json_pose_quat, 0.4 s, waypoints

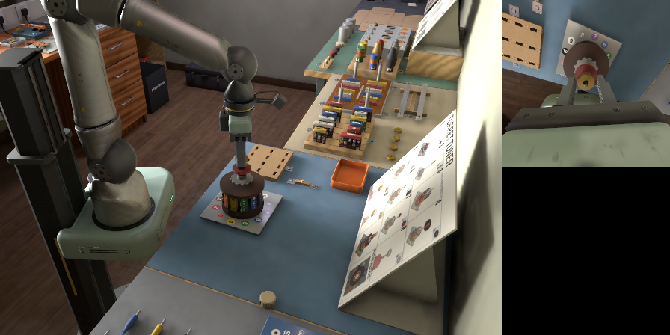R 363 -29 160, 0 1 -100, 8 -100 -1, 37. Base. Camera 433 -862 703, -5 82 -57, 100 5 -1
{"arm": {"position": [0.363, -0.029, 0.160], "rotation": [0.003, -0.999, -0.038, 0.000], "gripper": 0.037}, "base": [0.000, 0.000, 0.000]}

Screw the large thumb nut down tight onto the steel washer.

{"arm": {"position": [0.364, -0.028, 0.161], "rotation": [0.001, -0.875, -0.484, -0.002]}}
